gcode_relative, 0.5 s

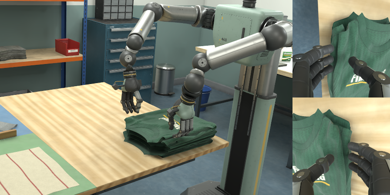R 652 -80 113, -2 30 -95, 4 -95 -30, 26, tips 0 -23 145, 23 21 146, 0 21 147, -23 21 147. L 640 200 118, 2 -31 -95, 6 -95 31, 28, tips 0 23 145, 23 -22 146, 0 -23 146, -23 -22 146. Base. Camera 1626 1265 733, -58 -75 -32, -80 59 8

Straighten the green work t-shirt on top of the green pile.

T1 G91 G1 X1.6 Y10.5 Z-10.3 A-9.0 B-0.1 C0.1 S25.8
T1 M100 (thumb) 0.0 -2.2 1.7
T1 M100 (index) 0.0 0.9 1.4
T1 M100 (middle) 0.0 0.5 -0.2
T1 M100 (ring) 0.0 0.6 0.8
T2 G91 G1 X2.2 Y-12.2 Z-9.8 A8.8 B0.4 C0.0 S26.0
T2 M100 (thumb) 0.0 5.6 1.6
T2 M100 (index) 0.0 -0.7 1.7
T2 M100 (middle) 0.0 -0.2 1.6
T2 M100 (ring) 0.0 -0.7 1.7
